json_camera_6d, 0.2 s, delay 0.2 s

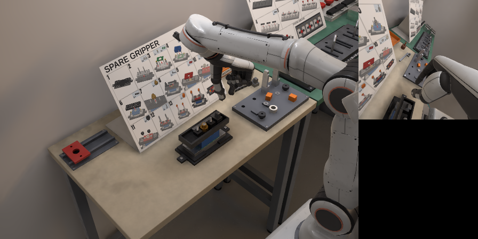R 153 -88 1283, 4 78 62, 79 -41 46, 7, tips 21 46 177, 22 87 178, 9 62 105, -14 57 94, -31 56 84. Base. Camera 942, -4 -74 -67
{"arm": {"position": [0.153, -0.088, 1.283], "rotation": [-0.618, -0.471, 0.629, 0.785, -0.409, 0.465], "gripper": 0.007, "thumb": [0.021, 0.046, 0.177], "index": [0.022, 0.087, 0.178], "middle": [0.009, 0.062, 0.105], "ring": [-0.014, 0.057, 0.094], "little": [-0.031, 0.056, 0.084]}, "base": [0.000, 0.000, 0.000]}

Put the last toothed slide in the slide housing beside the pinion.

{"arm": {"position": [0.203, -0.157, 1.333], "rotation": [-0.585, -0.392, 0.710, 0.803, -0.403, 0.439], "gripper": 0.007, "thumb": [0.021, 0.046, 0.177], "index": [0.022, 0.087, 0.178], "middle": [0.009, 0.062, 0.105], "ring": [-0.014, 0.057, 0.094], "little": [-0.030, 0.055, 0.085]}, "base": [0.000, 0.000, 0.000]}
